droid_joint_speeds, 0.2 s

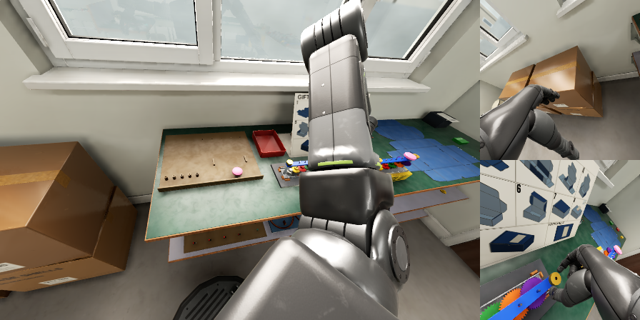R joints -41 143 -75 106 117 24 97, 135 -732 106, -1 1 -100, -3 -100 -1, 18, tips 15 24 125, 16 69 125, 6 44 70, -10 40 62, -22 39 56. L joints 111 66 -84 128 72 -83 63, 452 242 247, 0 0 -100, -100 0 0, 96, tips 15 12 123, 21 -106 124, 4 -106 125, -13 -107 122, -28 -104 102. Torso joints 195. Base. Head -46 41. Camera 124 -61 559, 42 -54 -73, -71 -70 10

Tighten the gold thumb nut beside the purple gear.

[0.04, -0.38, -0.37, -0.19, -0.27, 1.44, -1.44, 0.82, 0.000, 0.000, 0.000, 0.000, 0.000, 0.000, 0.000, 0.000, 0.000, 0.001, -0.001, 0.008, 0.000, -0.002, 0.007, 0.00, 0.00, 0.00, -0.01, 0.00, 0.00, 0.00, 0.00, 0.000, 0.000, 0.000, 0.000, 0.000, 0.000, 0.000, 0.000, 0.000, 0.000, 0.000, 0.000, 0.000, 0.000, 0.000, 0.001, 0.000, 0.000, 0.00, 0.00, 0.00]
